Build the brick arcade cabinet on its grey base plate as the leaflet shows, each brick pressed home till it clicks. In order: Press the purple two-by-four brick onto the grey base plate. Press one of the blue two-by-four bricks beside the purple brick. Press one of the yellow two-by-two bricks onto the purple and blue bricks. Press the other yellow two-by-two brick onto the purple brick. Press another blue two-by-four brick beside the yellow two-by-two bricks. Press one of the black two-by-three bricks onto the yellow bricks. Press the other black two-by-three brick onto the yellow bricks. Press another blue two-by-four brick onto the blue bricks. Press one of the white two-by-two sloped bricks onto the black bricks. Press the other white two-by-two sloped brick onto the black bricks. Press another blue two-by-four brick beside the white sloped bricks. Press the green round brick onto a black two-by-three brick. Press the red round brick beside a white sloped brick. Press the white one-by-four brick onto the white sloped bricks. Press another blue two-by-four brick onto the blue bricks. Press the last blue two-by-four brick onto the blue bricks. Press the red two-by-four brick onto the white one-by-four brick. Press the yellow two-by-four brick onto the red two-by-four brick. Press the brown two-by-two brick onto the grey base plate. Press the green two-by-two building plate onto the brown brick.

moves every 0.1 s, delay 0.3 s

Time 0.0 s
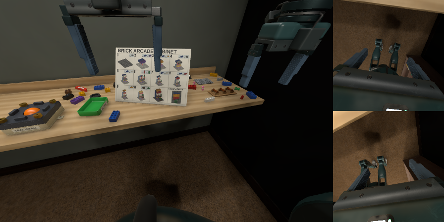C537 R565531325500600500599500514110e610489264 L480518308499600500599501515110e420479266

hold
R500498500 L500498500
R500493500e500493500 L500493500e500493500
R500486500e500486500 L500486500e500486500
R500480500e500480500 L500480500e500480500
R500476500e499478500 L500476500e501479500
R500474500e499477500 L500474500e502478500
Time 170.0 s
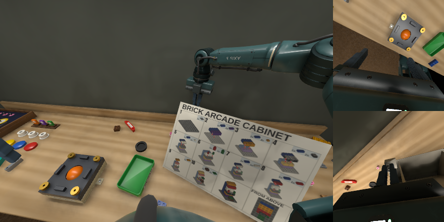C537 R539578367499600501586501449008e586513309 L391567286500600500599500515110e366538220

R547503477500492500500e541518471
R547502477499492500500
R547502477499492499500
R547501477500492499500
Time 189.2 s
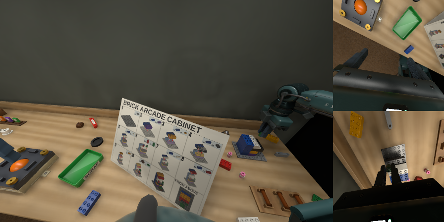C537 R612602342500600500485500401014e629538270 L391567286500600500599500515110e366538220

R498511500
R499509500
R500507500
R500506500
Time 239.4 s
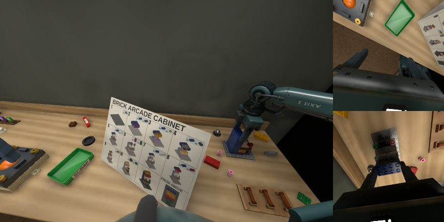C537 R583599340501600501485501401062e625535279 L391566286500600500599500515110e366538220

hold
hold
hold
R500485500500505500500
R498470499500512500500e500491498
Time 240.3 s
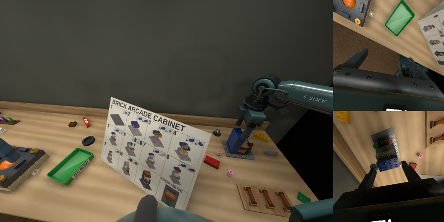C537 R582591340500600501474501404071e625534278 L391566286500600500599500515110e366538220

R468511479500538501500e496497506
R468516480500539501500
R471521482500538501500
R473525483500538501500
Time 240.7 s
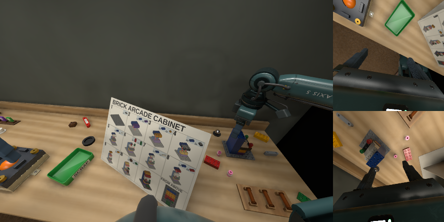C537 R571587333501600501429501430076e625531279 L391567286500600500599500515110e366538220

R476529485500539500500
R479532487500538500503
R484536490500538501500e491505514
R488537493501538501500
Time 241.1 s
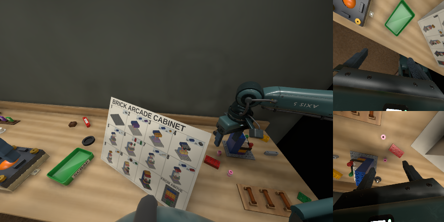C537 R559596325500600500402500478076e622531284 L391566286500600500599500515110e366538220

R493535496501536501500
R496531498500530501500
R499519499500518500500
R500507500500507500500
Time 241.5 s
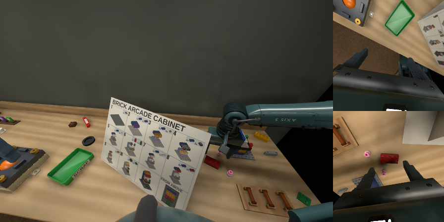C537 R553611321501600501405500532079e618533290 L391567286500600500599500515110e366538220

hold
hold
R499508500500500500496
R499516500
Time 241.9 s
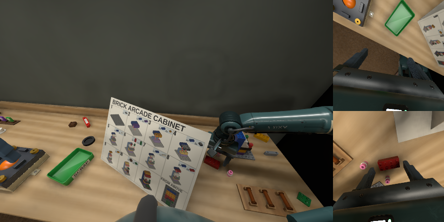C537 R553618321500600500415500552079e616537292 L391567286500600500599500515110e366538220

R499518500
R499513501
R500507500
hold
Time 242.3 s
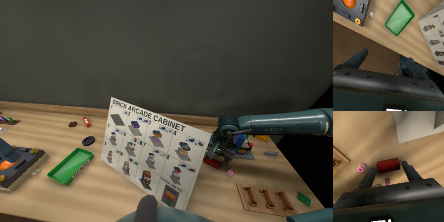C537 R552622321500600500415500553075e616538293 L391567286500600500599500515110e366538220

hold
R500500500500500500477
hold
hold
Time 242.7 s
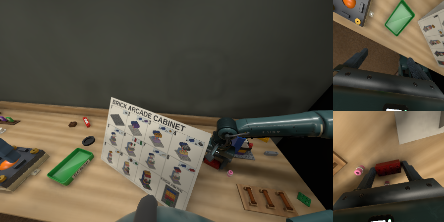C537 R552625321500600500415500552075e615539294 L391567286500600500599500515110e366538220

hold
hold
hold
R500483500500503500500e503492496
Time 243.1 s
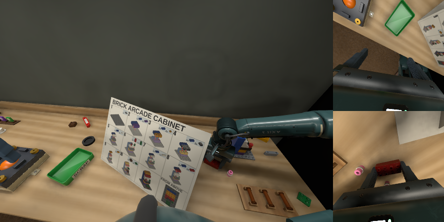C537 R552625321500600500415500552062e615539294 L391567286500600500599500515110e366538220

R502465501500507500500e505485492
R508453503500516500500
R515451506500524500500
R523453510500528500500
R530458513500528500500
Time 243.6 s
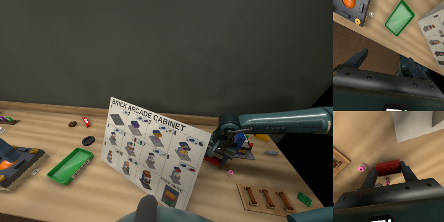C537 R553617321500600501417500556062e616536292 L391566286500600500599500515110e366538220

R536464516500528500500
R541467519500529500500
R544471520500529500500
R544476520500528500500
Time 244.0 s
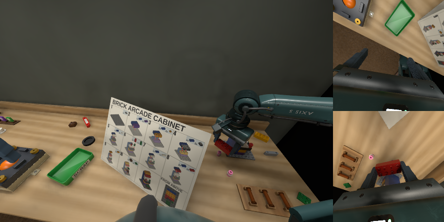C537 R561598325500600501444499583062e623533283 L391567286500600500599500515110e366538220

R544487521500528499500
R542500519500527499500e503501493
R528516513500520500500e502502496
R512524506501512500500
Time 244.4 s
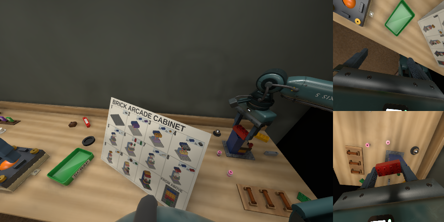C537 R579585333499600501483499599062e627533275 L391567286500600500599500515110e366538220

R502519501500505499500
R500508500
hold
hold
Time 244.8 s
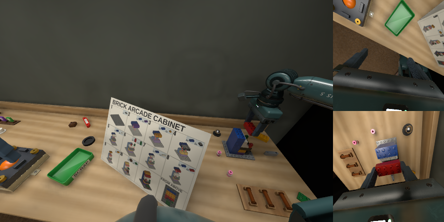C537 R591590339500600500513500599062e628535273 L391567286500600500599500515110e366538220

R499505500
R498510500
R498512500
R498510501
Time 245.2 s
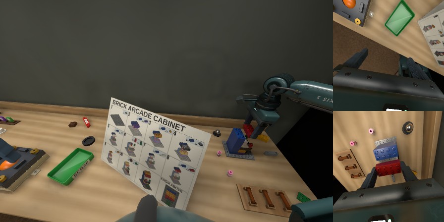C537 R592592339500600500514500599062e628535273 L391567286500600500599500515110e366538220

R498508501
R499507500
R500508500
R500509500
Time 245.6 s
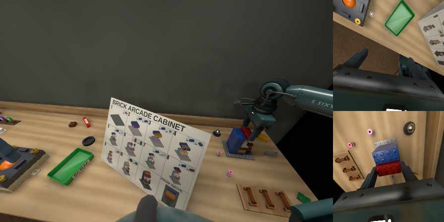C537 R591597339500600500514500599062e628536274 L391567286500600500599500515110e366538220

R500509500
R501511500
hold
hold
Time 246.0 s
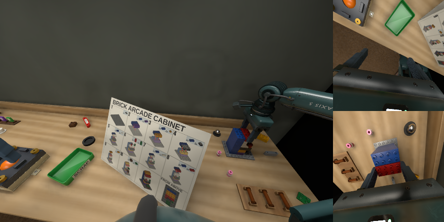C537 R591599339501600501514499599062e628536275 L391567286500600500599500515110e366538220

R501505500
R501501500
R500500500
hold
hold
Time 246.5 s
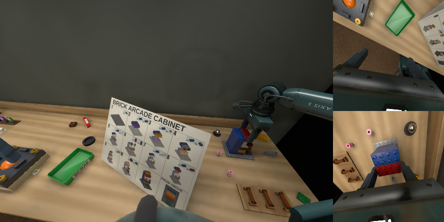C537 R591599339500600500514500599062e628536275 L391567286500600500599500515110e366538220

hold
R500500500500500500510
R500500500500500500509
hold
hold
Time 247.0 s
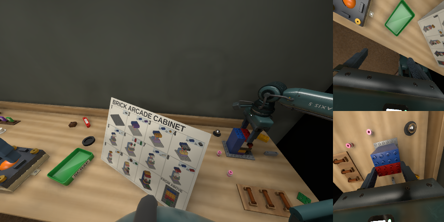C537 R591599339500600500514500599062e628536274 L391567286500600500599500515110e366538220

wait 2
R501483500500502500500
R504468501501504500491
R517466507501509500500
R531477513500513500487
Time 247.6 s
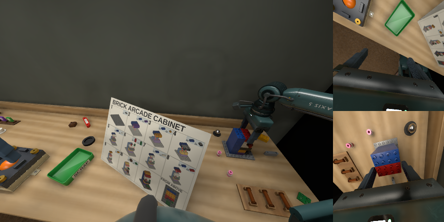C537 R591599339501600500514500599071e627536274 L391567286500600500599500515110e366538220

R540495518499514500500
R544511520500514500494e498498504
R545522520500514500500
R544525520500515500497
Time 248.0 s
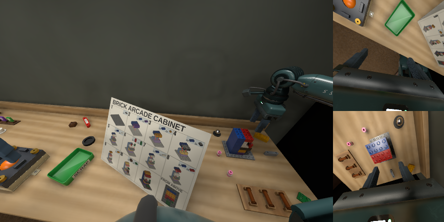C537 R600587343500600501528499596055e628535273 L391567286500600500599500515110e366538220

R542529519500515500500
R539532518501514500500
R535537516501514500500
R529540514500514500500
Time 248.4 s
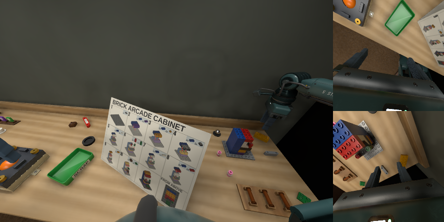C537 R618596351500600500548500588046e627535276 L391567286500600500599500515110e366538220

R519538510500512500500
R510533506501509499500
R504519502501505499500
hold
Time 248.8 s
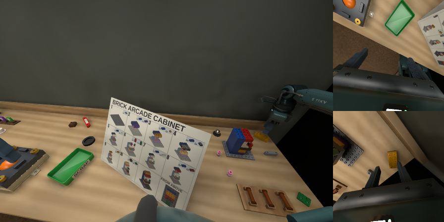C537 R632611357500600500565501576046e623538284 L391567286500600500599500515110e366538220

hold
hold
R501509501500500500497
R502517502500499500500
R502519501
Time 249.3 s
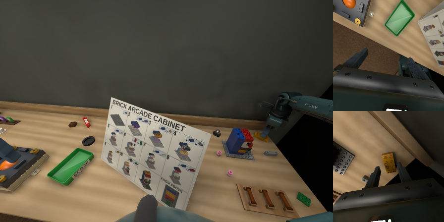C537 R634617358500600500569499572046e621541287 L391567286500600500599500515110e366538220

R501514500
R500508500
hold
hold
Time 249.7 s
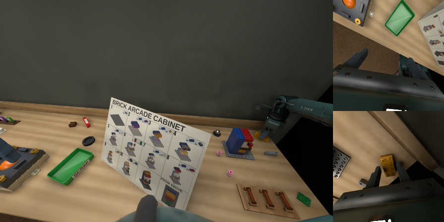C537 R635623358500600500569499573043e619543289 L391567286500600500599500515110e366538220

R500499500500500500477
hold
hold
hold
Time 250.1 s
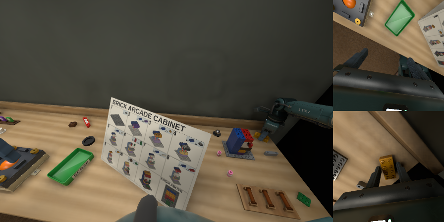C537 R635625358500600500569499573043e619544289 L391567286500600500599500515110e366538220

hold
hold
R500484500500496500500
R500467500500490500500e505484493 Le500500501
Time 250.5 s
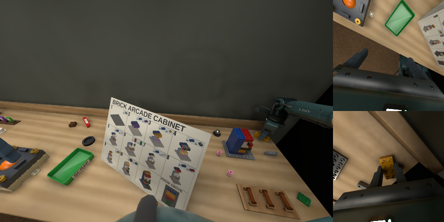C537 R635625358500600500569499573030e619544289 L391567286500600500599500515110e366538220

R498457498500478500500
R495458497500467500500
R490459495500462500500
R484462493500461500500
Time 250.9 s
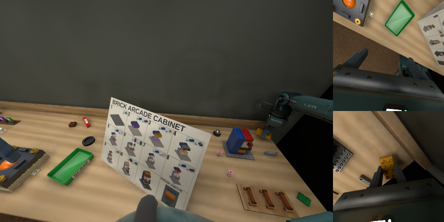C537 R635616358500600501561499579030e620541288 L391567286500600500599500515110e366538220

R477467490500461499500
R472472489500461499500
R467478487499461500500
R464483485499462500500
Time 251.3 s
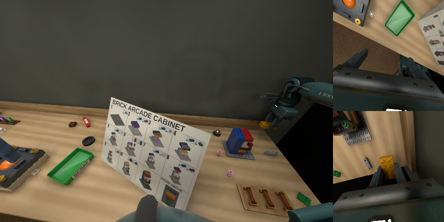C537 R629599356500600501510499599030e624536282 L391567286500600500599500515110e366538220

R463488484499462500500
R461490484500461500500
R461493485500462500500e501497497
R461493485500461500500e500496499
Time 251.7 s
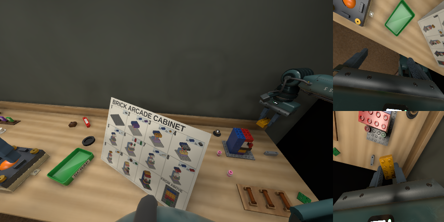C537 R615590350501600501455500589030e626535277 L391567286500600500599500515110e366538220

R461494484499461500500e499496501
R462498484499463500500
R471508488499471500500
R482517493500481501500
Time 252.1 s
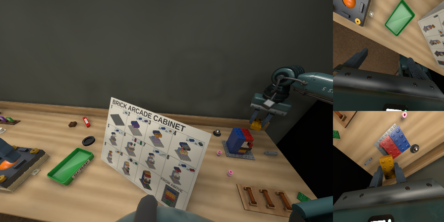C537 R598587344501600501414500550030e627534274 L391567286500600500599500515110e366538220

R492514497500490501500
hold
hold
hold
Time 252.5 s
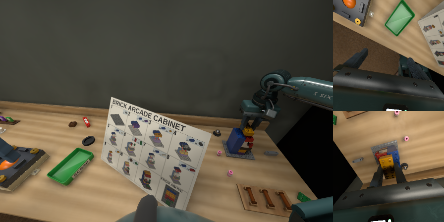C537 R588591339500600500401500515030e627534275 L391566286500600500599500515110e366538220

R500502501
R499504501
R499506501
R500506500
R500509500
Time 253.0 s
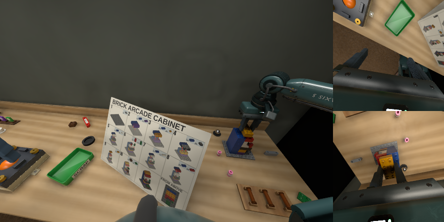C537 R587591339500600501401500514030e627534276 L391566286500600500599500515110e366538220

R500511500
R500514500
R500517500
hold
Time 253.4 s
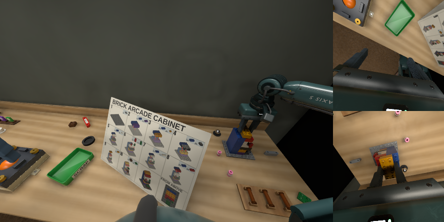C537 R587593340500600501401500514030e627534276 L391566286500600500599500515110e366538220

R500514500
R500508500
R500502500
R500501500
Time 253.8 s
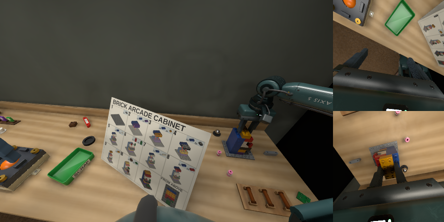C536 R587594340500600501401500514030e627535277 L391567286500600500599500515110e367538221

hold
hold
hold
R500501500500500500510
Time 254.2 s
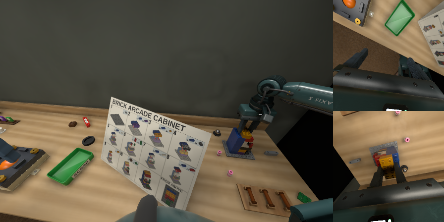C537 R587594340500600501401500514030e627535276 L391566286500600500599500515110e366538220

R500501500500500500509
hold
hold
hold
hold
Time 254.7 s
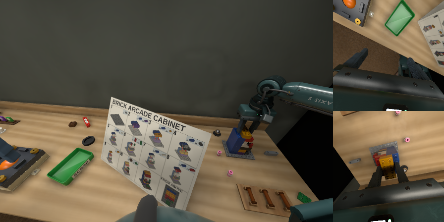C537 R587594340500600501401500514039e627535276 L391566286500600500599500515110e366538220

R501488500500504500500
R503477502500509500503
R509478508500518500500
R515487513500527500504
R519493515500532500500e498495503
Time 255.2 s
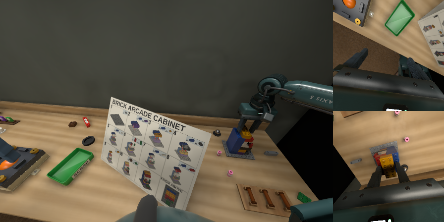C537 R587591340500600501402500518039e627535276 L391566286500600500599500515110e366538220

R520495516500533500500e497495505
R520496516500533500500e497496505
R520497516500533500500e496496507
R520498516500533500500
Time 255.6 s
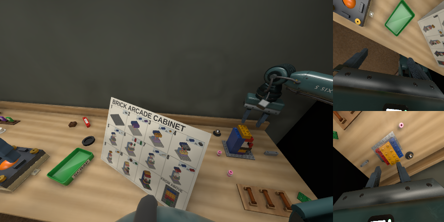C537 R594586345500600500416500554044e626533277 L391566286500600500599500515110e366538220

R520497516501533500503
R519498516501532500500
R517498515500529500500
R511499509500518500500
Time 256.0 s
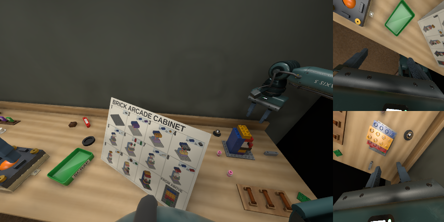C537 R602585352500600500451500587044e624531280 L391567286500600500599500515110e366538220

R504500503500507500500
hold
R500500500
hold
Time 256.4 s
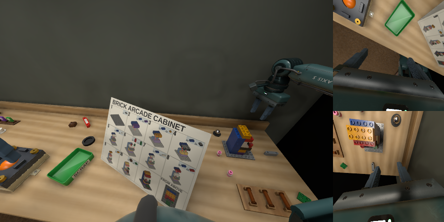C537 R608584356500600500483500599047e622531283 L391567286500600500599500515110e366538220

hold
B500501500
B500503500
B501505500
B502508500
B503510500
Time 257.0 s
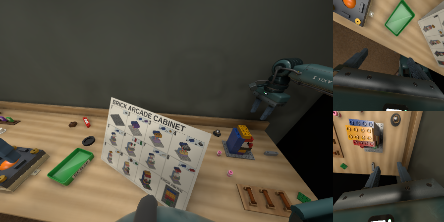C537 R608584357500600500483500599047e622531283 L391567286500600500599500515110e366538220

B504513500
B505516500
B505518500
B505520500
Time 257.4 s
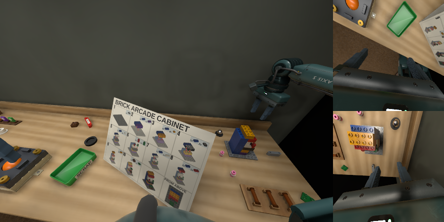C537 R608584357500600500483500599047e623531283 L391567286500600500599500515110e367538220

B506523500
B507525500
B507527500
B507529500
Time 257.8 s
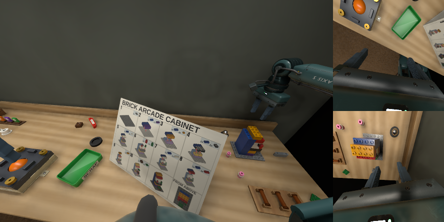C537 R608584357500600500483500599047e623531283 L391567286500600500599500515110e367538220

B508531500
B509533500
B510535500
B510536500
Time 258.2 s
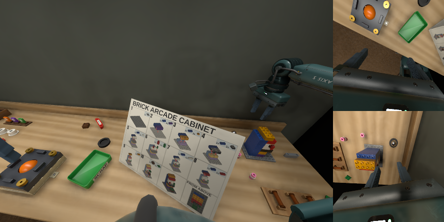C537 R608584357500600500483500599047e624531283 L391567286500600500599500515110e368538220

B510537500
B510538500
B510539500
B510540500
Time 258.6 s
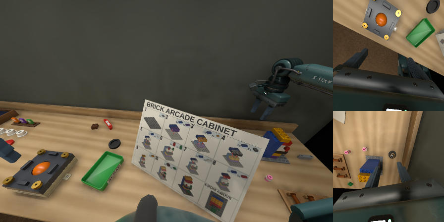C537 R608584357500600500483500599047e624531283 L391567286500600500599500515110e368538220

B511540500
B511540500
B511541500
B511541500
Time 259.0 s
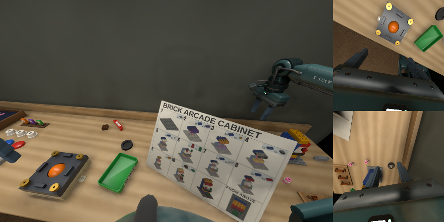C537 R608584357500600500483500599047e625531283 L391567286500600500599500515110e369538220

B511541500
B511541499
B511540499
B511540500
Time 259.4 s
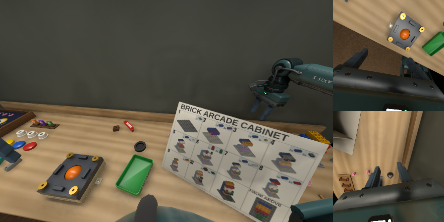C537 R608584357500600500483500599047e625531283 L391567286500600500599500515110e369538220

B510539501
B510537500
B509536500
B509535500
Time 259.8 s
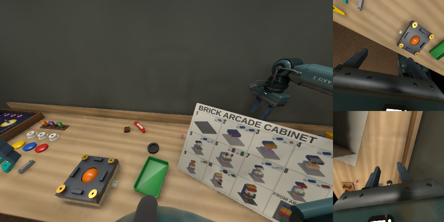C537 R608584357500600500483500599047e625531283 L391567286500600500599500515110e368538220

B509535500
B509533500
B508531500
B508528500
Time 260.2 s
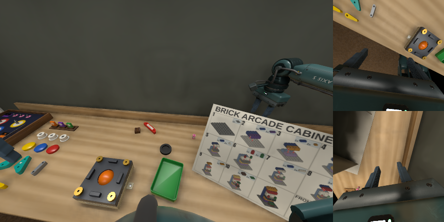C537 R608584357500600500483500599047e624531283 L391567286500600500599500515110e368538220

B507526500
B507525500
B506523500
B505520500
